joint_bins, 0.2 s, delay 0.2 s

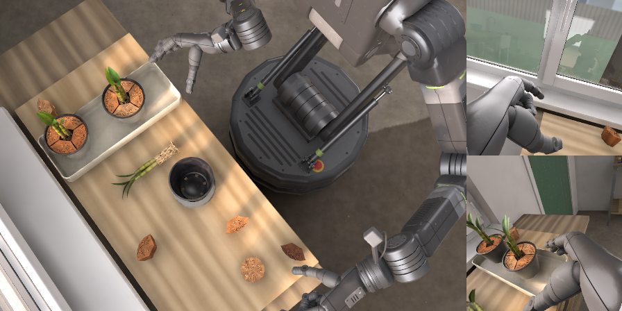R joints 14 7 -49 131 -51 -112 118, 404 -119 148, 78 13 -62, 17 -99 0, 96, tips 15 -12 123, 21 106 124, 4 106 125, -13 107 122, -28 104 102. L joints 2 47 22 103 73 -44 32, 511 433 218, 56 -62 -55, -82 -49 -28, 50, tips 15 -3 125, 15 -91 125, 6 -43 74, -10 -40 66, -22 -39 60. Torso joints 289. Base. Camera 617 386 1239, -18 -23 -96, -78 62 0

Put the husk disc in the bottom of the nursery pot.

128 128 128 128 128 128 128 255 128 128 128 128 128 128 128 128 128 128 128 128 128 128 128 151 130 105 103 147 108 96 133 128 128 128 128 128 128 128 128 128 128 128 128 128 128 128 128 128 128 128
